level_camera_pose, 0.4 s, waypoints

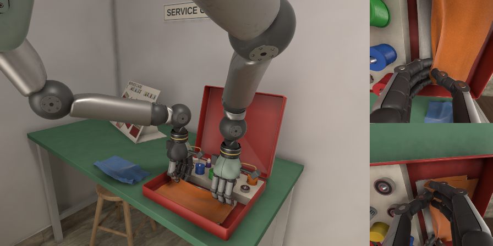R 138 444 610, -1 100 -2, -59 -2 -80, 0, tips 0 -6 143, 23 5 145, 0 11 147, -23 5 145. L -10 444 719, 1 100 1, -60 2 -80, 0, tips 0 8 143, 23 -7 145, 0 -10 146, -23 -6 145. Base. Camera 481, 1 31 95, 100 -2 0
R535611403499600498441498420000t500500500i500500500m500500500r500500500 L497611430501600501440502420000t500500500i500500500m500500500r500500500 B500500500

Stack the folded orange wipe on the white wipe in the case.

R535611403499600499441498420000t500504498i500499500m500494498 L498611430501600501439502420000t500496498m500504498
